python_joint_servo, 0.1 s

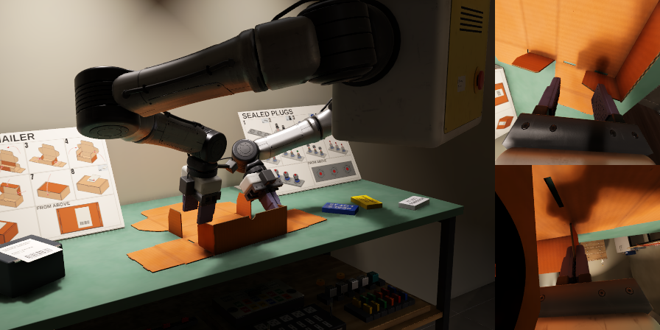R joints 56 35 -85 87 105 -92 66, 394 -155 57, -68 20 -71, -28 -96 0, 2. L joints 77 24 -108 105 57 -67 -15, 479 49 90, 24 -7 -97, -93 27 -25, 54. Torso joints 402. Base. Camera -285 900 442, 57 -79 -21, -81 -58 -2
right.servo_j([0.981, 0.617, -1.490, 1.524, 1.830, -1.599, 1.143])
right.gripper.move(0.002)
left.servo_j([1.351, 0.426, -1.889, 1.833, 0.993, -1.161, -0.267])
left.gripper.move(0.054)
torso.move(0.402)
base.move(0.000, 0.000, 0.000)

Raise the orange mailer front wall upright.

right.servo_j([0.981, 0.621, -1.490, 1.533, 1.825, -1.594, 1.147])
right.gripper.move(0.034)
left.servo_j([1.343, 0.427, -1.894, 1.834, 0.974, -1.155, -0.258])
